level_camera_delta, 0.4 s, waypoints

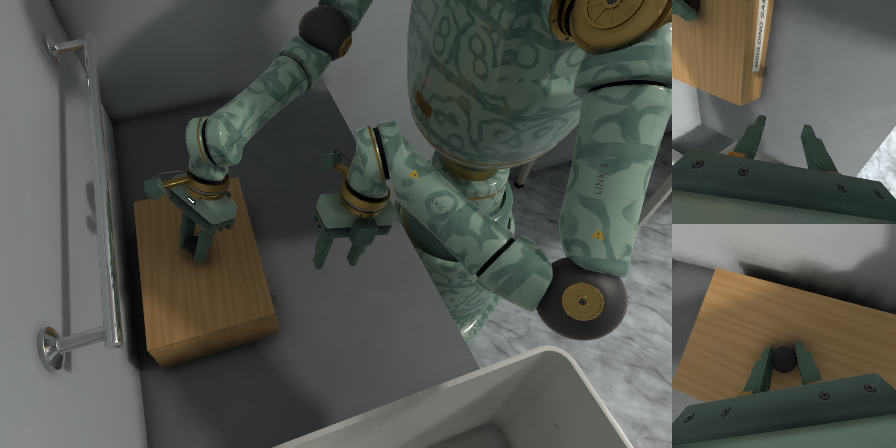R -251 684 450, -32 88 -34, -74 -1 67, 31. L -3 642 402, -29 94 -19, 90 33 30, 50. Base. Camera 782, 0 81 59, 100 1 0

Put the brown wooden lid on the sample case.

R501502499500498499515 L500500501 B499500500
